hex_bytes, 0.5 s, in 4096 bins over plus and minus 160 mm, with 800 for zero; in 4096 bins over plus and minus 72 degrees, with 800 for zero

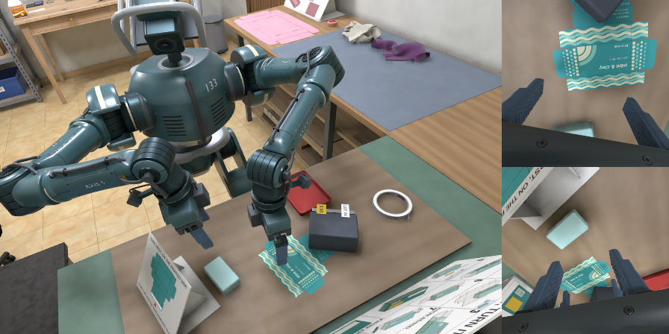R -147 541 425, 22 97 5, -21 -1 98, 60. L -8 606 437, 0 100 -1, 28 -1 -96, 102. Base. Camera 693, -6 66 75, 100 9 0

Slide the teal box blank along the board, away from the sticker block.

35E69FB4B7E081177E739C5E7AD7138008059BE11F800800800
